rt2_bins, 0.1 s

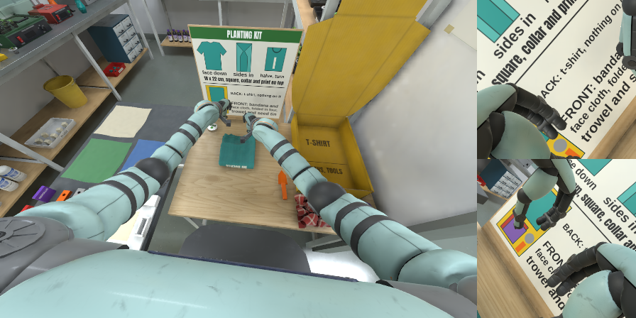R 623 35 925, 36 16 -92, 86 34 39, 36, tips 13 15 105, 18 64 106, 3 64 105. L 682 134 943, 38 -9 -92, -90 20 -39, 30, tips 13 -18 104, 17 -61 105, 3 -61 105. Base. Head 7 55. Camera 79 9 1480, 54 7 -84, 12 -99 0

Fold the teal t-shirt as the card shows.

0 116 130 126 125 133 123 140 128 128 128 128 128 128 128 128 128 128 130 131 127 129 127 158 128 128 128 128 128 128 128 128 128 128 128 128 128 128
